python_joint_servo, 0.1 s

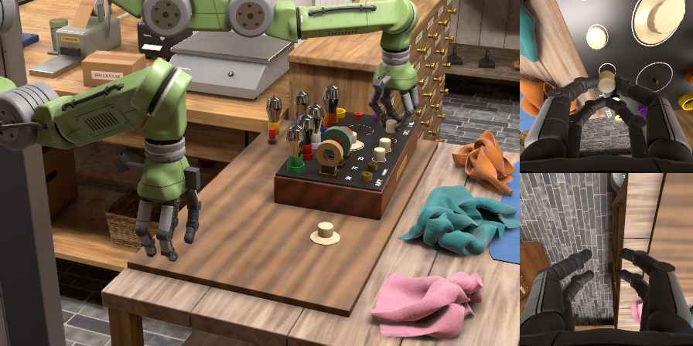R joints 10 -23 97 42 114 155 13, 472 -269 169, 0 0 -100, 0 100 0, 40, tips 18 -28 146, 18 28 146, -18 28 146, -18 -28 146. L joints 22 56 21 18 30 -109 -3, 662 464 127, 3 12 -99, -97 26 0, 15, tips 18 15 145, 18 -15 145, -18 -5 145, -18 4 145. Torso joints 754. Base. Camera 1019 -1263 821, -33 84 -43, 93 37 0
right.servo_j([0.183, -0.407, 1.688, 0.735, 1.987, 2.706, 0.234])
right.gripper.move(0.040)
right.move_thumb(0.018, -0.028, 0.146)
right.move_index(0.018, 0.028, 0.146)
right.move_middle(-0.018, 0.028, 0.146)
right.move_ring(-0.018, -0.028, 0.146)
left.servo_j([0.393, 0.974, 0.359, 0.315, 0.520, -1.909, -0.045])
left.gripper.move(0.015)
left.move_thumb(0.018, 0.015, 0.145)
left.move_index(0.018, -0.015, 0.145)
left.move_middle(-0.018, -0.005, 0.145)
left.move_ring(-0.018, 0.004, 0.145)
torso.move(0.754)
base.move(0.000, 0.000, 0.000)

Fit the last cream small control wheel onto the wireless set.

right.move_index(0.018, 0.028, 0.147)
right.move_middle(-0.018, 0.028, 0.147)
right.move_ring(-0.018, -0.028, 0.147)
left.servo_j([0.393, 0.968, 0.365, 0.317, 0.521, -1.911, -0.044])
left.gripper.move(0.000)
left.move_thumb(0.018, -0.020, 0.122)
left.move_index(0.018, 0.034, 0.107)
left.move_middle(-0.018, 0.041, 0.102)
left.move_ring(-0.018, -0.042, 0.101)
